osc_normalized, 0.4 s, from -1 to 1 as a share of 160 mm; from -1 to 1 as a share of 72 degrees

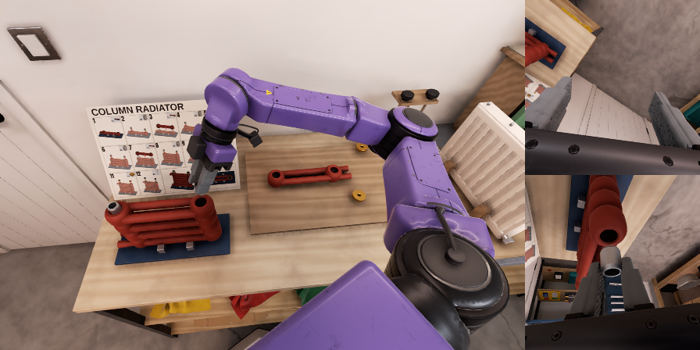R 460 -97 260, -1 49 -87, -100 -2 0, 24. L 469 373 460, 0 0 -100, 0 100 0, 94. Base. Head -33 52. Camera 114 -40 695, 52 -34 -78, -54 -84 0

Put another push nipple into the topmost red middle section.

[0.002, 0.019, 0.002, 0.002, -0.002, 0.006, 0.72, 0.000, 0.000, 0.000, 0.000, 0.000, 0.000, -1.00, 0.000, 0.000, 0.000, 0.000, 0.000]
